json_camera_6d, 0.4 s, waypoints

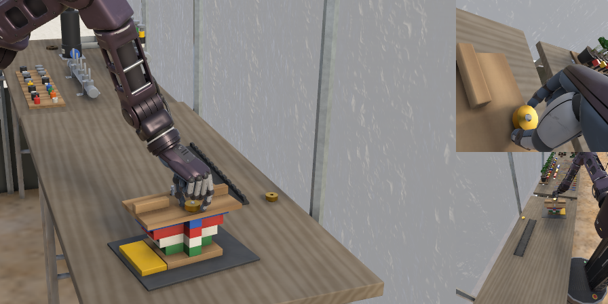R -65 96 1304, -2 93 36, 91 16 -37, 19, tips 13 17 105, 13 61 105, 5 37 55, -8 33 50, -18 33 45. Base. Camera 676, 2 -94 -35
{"arm": {"position": [-0.065, 0.096, 1.304], "rotation": [0.405, -0.317, 0.857, 0.914, 0.162, -0.372], "gripper": 0.019, "thumb": [0.013, 0.017, 0.105], "index": [0.013, 0.061, 0.105], "middle": [0.005, 0.037, 0.055], "ring": [-0.008, 0.033, 0.050], "little": [-0.018, 0.033, 0.045]}, "base": [0.000, 0.000, 0.000]}

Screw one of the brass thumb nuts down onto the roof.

{"arm": {"position": [-0.066, 0.096, 1.304], "rotation": [-0.461, -0.326, 0.826, 0.887, -0.143, 0.439], "gripper": 0.019, "thumb": [0.013, 0.016, 0.104], "index": [0.013, 0.061, 0.105], "middle": [0.005, 0.037, 0.060], "ring": [-0.008, 0.033, 0.053], "little": [-0.018, 0.033, 0.045]}, "base": [0.000, 0.000, 0.000]}
